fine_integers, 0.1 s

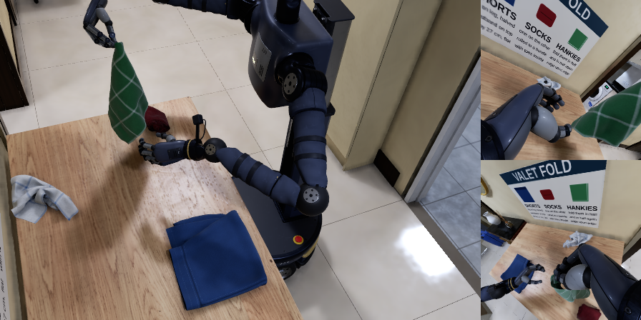R 577 -41 1247, -45 64 -62, 89 28 -35, 0, tips 14 43 124, 21 51 126, 2 50 126, -13 47 122, -28 49 109. L 515 138 1007, 32 -89 -34, -94 -34 0, 40, tips 15 -19 124, 21 -74 125, 4 -75 125, -12 -75 122, -27 -77 110. Base. Camera 628 1166 2046, -25 -62 -74, -95 31 6
57682,-4098,124720,-14754,-17093,-2663,0,1376,4293,12436,2135,5102,12588,222,5034,12616,-1275,4722,12174,-2754,4877,10898,51507,13772,100658,17479,-12345,12283,4019,1486,-1937,12440,2083,-7443,12525,385,-7468,12529,-1246,-7474,12191,-2724,-7726,10956,0,0,0

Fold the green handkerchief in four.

57667,-4165,124746,-14593,-16885,-2491,0,1949,7548,10680,1887,3044,11637,443,4088,12036,-1276,4719,12176,-2748,4873,10899,51506,13782,100658,17476,-12346,12283,4006,1478,-1967,12446,2081,-7414,12522,387,-7430,12525,-1248,-7457,12187,-2722,-7743,10960,-1,1,0
